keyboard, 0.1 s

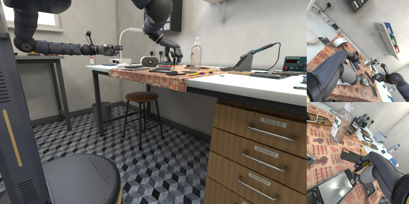R 114 40 889, 16 99 2, 98 -15 -8, 16, tips 15 32 125, 24 63 126, 7 62 125, -10 41 66, -21 39 59. L -229 -49 1072, 85 0 -53, -53 0 -85, 35, tips 15 -22 124, 24 -72 125, 6 -72 125, -10 -40 66, -22 -39 59. Base. Camera 856, 0 29 96, 100 0 0

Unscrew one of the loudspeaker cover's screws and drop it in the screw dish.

L> x1
